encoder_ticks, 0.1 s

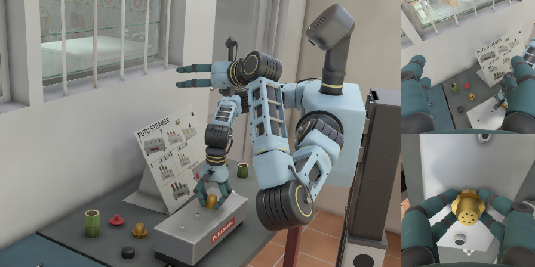R joints 81 10 -97 102 -101 83 -82, 357 46 117, 0 0 -100, 100 -10 0, 27, tips 19 -21 130, 19 22 131, -19 23 131, -19 -23 131. L joints 29 72 27 140 -78 71 -81, 382 197 535, 73 -60 -33, -68 -71 -20, 112, tips 19 66 131, 19 -66 131, -19 -66 131, -19 66 131. Torso joints 738. Base. Camera 120 1395 826, 20 -92 -33, -97 -23 7
2965,2166,944,3204,901,2997,1116,27,19,-21,130,19,22,131,-19,23,131,-19,-23,131,2380,2871,2354,3641,1159,2855,1122,112,19,66,131,19,-66,131,-19,-66,131,-19,66,131,738,0,0,2048

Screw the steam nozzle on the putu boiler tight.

2932,2170,973,3205,874,3025,1538,12,19,-8,125,19,0,123,-19,1,123,-19,-1,122,2377,2867,2356,3644,1156,2857,1123,112,19,66,131,19,-66,131,-19,-66,131,-19,66,131,739,0,0,2048
